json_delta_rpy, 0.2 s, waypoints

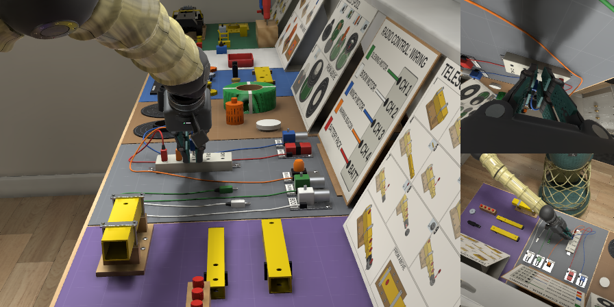R 783 -33 57, 24 57 -78, -92 38 0, 11. Camera 325 -1335 493, 36 88 -31, 92 -39 -4

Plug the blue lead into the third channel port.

{"arm": {"position": {"x": -0.1, "y": 0.2, "z": -6.7}, "rotation": {"roll": 0.0, "pitch": 0.0, "yaw": 0.1}, "grip": 0.00}}
